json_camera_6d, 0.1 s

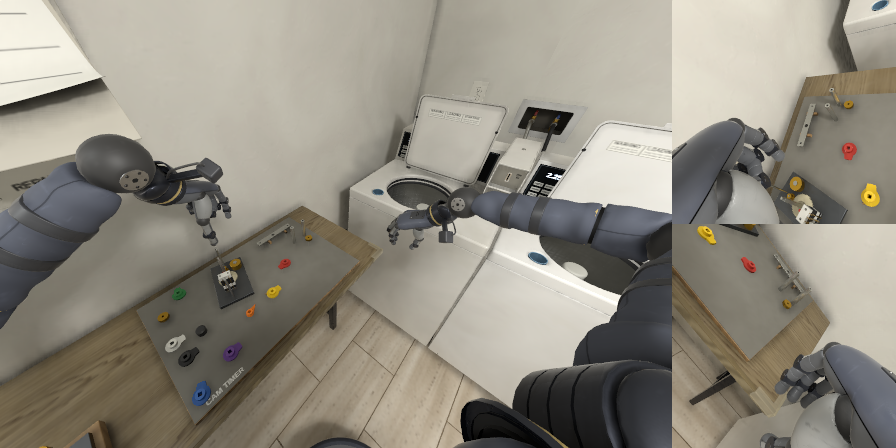R 209 59 697, 3 67 74, -90 -31 32, 39, tips 15 19 125, 21 74 126, 4 74 125, -12 74 122, -28 76 110. L -254 3 493, 7 76 65, 3 65 -76, 48, tips 15 -3 125, 15 -89 126, 6 -44 74, -10 -40 67, -22 -39 60. Base. Camera 1511, 0 -76 -65
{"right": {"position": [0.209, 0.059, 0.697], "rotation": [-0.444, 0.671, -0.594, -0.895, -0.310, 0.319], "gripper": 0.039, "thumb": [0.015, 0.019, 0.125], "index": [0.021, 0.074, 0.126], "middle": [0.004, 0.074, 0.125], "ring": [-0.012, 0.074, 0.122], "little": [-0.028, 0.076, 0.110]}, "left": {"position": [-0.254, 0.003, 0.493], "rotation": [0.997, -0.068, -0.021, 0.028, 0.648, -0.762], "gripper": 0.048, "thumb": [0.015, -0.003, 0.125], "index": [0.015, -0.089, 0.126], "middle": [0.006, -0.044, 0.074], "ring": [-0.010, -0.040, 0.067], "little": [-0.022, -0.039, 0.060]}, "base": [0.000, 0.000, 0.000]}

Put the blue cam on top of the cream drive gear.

{"right": {"position": [0.210, 0.059, 0.698], "rotation": [-0.444, 0.671, -0.593, -0.895, -0.310, 0.320], "gripper": 0.040, "thumb": [0.015, 0.019, 0.125], "index": [0.021, 0.075, 0.126], "middle": [0.004, 0.074, 0.125], "ring": [-0.012, 0.074, 0.122], "little": [-0.028, 0.076, 0.110]}, "left": {"position": [-0.262, 0.055, 0.492], "rotation": [0.969, 0.041, -0.244, -0.215, 0.630, -0.746], "gripper": 0.034, "thumb": [0.015, -0.014, 0.125], "index": [0.015, -0.077, 0.126], "middle": [0.006, -0.043, 0.074], "ring": [-0.010, -0.041, 0.067], "little": [-0.021, -0.039, 0.060]}, "base": [0.000, 0.000, 0.000]}
